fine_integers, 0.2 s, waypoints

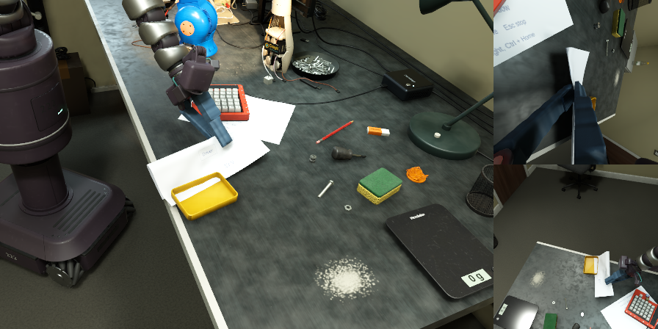R 754 -69 53, 69 -21 -69, 67 -17 73, 2. Camera 1069 -870 713, -23 73 -65, 93 36 8
75382,-6907,5260,19159,14667,6048,153

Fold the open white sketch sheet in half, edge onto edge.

75544,-6826,4443,19665,15011,5746,0
